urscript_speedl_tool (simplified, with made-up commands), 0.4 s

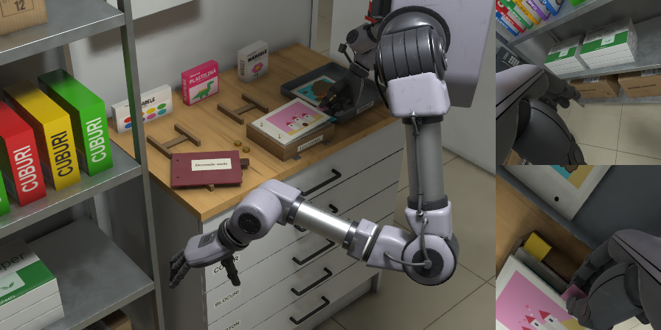R 221 1165 1880, -76 26 -59, 11 96 27, 0, tips 16 42 122, 21 59 124, 5 56 124, -12 43 56, -28 40 51. L -85 1060 1061, 0 100 0, 98 0 -22, 96, tips 15 12 123, 26 -105 124, 5 -106 125, -16 -106 122, -40 -102 103. Base. Camera 1239, 0 59 81, 100 0 0

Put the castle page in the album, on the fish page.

right: speedl(in_tool([-0.003, 0.009, 0.009, -0.64, -0.08, 0.12]), a=5)
right: rq_move(252)
right: set_thumb([0.000, -0.003, 0.004])
right: set_index([0.000, 0.000, 0.001])
right: set_middle([0.000, -0.002, 0.001])
right: set_ring([0.000, -0.007, 0.020])
right: set_little([0.002, -0.004, 0.016])
left: speedl(in_tool([0.000, 0.000, 0.000, 0.00, 0.00, 0.00]), a=5)
left: rq_move(0)
left: set_thumb([0.000, 0.000, 0.000])
left: set_index([0.000, 0.000, 0.000])
left: set_middle([0.000, 0.000, 0.000])
left: set_ring([0.000, 0.000, 0.000])
left: set_little([0.000, 0.000, 0.000])
set_base([0.000, 0.000, 0.000])
